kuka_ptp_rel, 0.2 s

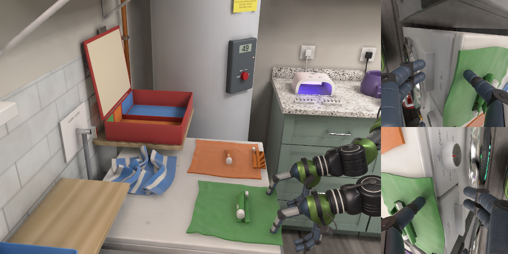R joints -49 -29 114 -71 -49 -98, 383 -81 -3, 54 0 -84, -84 0 -54, 62, tips 0 -41 146, 12 39 147, -12 39 147. L joints -46 -30 114 -71 -47 -100, 386 87 -3, 53 0 -85, 85 0 53, 62, tips 0 41 146, 12 -39 147, -12 -39 146. Torso joints 670. Base. Camera 561 791 628, 11 -90 -42, -99 -13 1

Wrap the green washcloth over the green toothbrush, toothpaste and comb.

R: PTP_REL {A1 -0.13, A2 0.01, A3 -0.08, A4 -0.91, A5 -0.03, A6 0.64}
R: GRIP(56.4)
R: SET_thumb({thumb_x 0.0, thumb_y 1.5, thumb_z 0.0})
R: SET_index({index_x 0.0, index_y -1.7, index_z 0.0})
R: SET_middle({middle_x 0.0, middle_y -1.7, middle_z 0.0})
L: PTP_REL {A1 -0.24, A2 -0.06, A3 -0.05, A4 -1.02, A5 -0.12, A6 0.78}
L: GRIP(56.2)
L: SET_thumb({thumb_x 0.0, thumb_y -1.6, thumb_z 0.0})
L: SET_index({index_x 0.0, index_y 1.7, index_z 0.0})
L: SET_middle({middle_x 0.0, middle_y 1.7, middle_z 0.0})
